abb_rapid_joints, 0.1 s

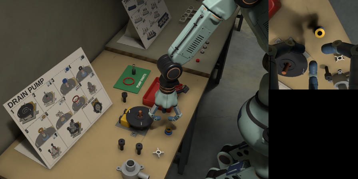R joints -44 25 115 -10 35 -69, 302 312 87, 0 0 -100, -52 85 0, 36, tips 0 -26 133, 22 13 133, -23 13 133. Torso joints 272. Base. Camera -73 1094 976, 42 -63 -65, -83 -56 1
MoveAbsJ [-44.3,24.9,114.6,-9.9,35.0,-69.2], vmax, fine, tool0;
g_MoveTo 35.7;
Set_thumb [0.0,-25.8,132.7];
Set_index [22.5,12.8,132.9];
Set_middle [-22.6,12.7,132.6];
Set_torso [272.5];
Set_base [0.0,0.0,0.0];

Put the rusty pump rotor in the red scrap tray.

MoveAbsJ [-42.1,26.9,106.4,-8.3,41.0,-73.2], vmax, fine, tool0;
g_MoveTo 36.4;
Set_thumb [0.0,-26.2,132.7];
Set_index [22.2,13.1,132.8];
Set_middle [-22.8,12.6,132.5];
Set_base [-0.1,0.0,0.0];
